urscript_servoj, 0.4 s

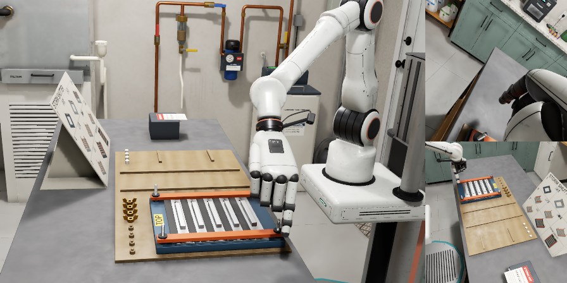R joints -32 6 118 34 49 -98, 424 366 96, 0 0 -100, 8 100 0, 97, tips 22 -14 176, 21 146 177, 9 62 105, -14 57 94, -30 55 84. Torso joints 475. Base. Camera 796 1361 645, -19 -92 -34, -98 18 5
servoj([-0.5520, 0.1031, 2.0575, 0.5880, 0.8534, -1.7115])
rq_move(74)
set_thumb([0.022, -0.014, 0.176])
set_index([0.021, 0.146, 0.177])
set_middle([0.009, 0.062, 0.105])
set_ring([-0.014, 0.057, 0.094])
set_little([-0.030, 0.055, 0.084])
set_torso([0.475])
set_base([0.000, 0.000, 0.0000])

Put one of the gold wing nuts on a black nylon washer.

servoj([-0.5455, 0.1065, 2.0554, 0.5890, 0.8452, -1.6997])
rq_move(91)
set_thumb([0.021, -0.006, 0.176])
set_index([0.021, 0.139, 0.178])
set_base([0.000, 0.000, 0.0001])
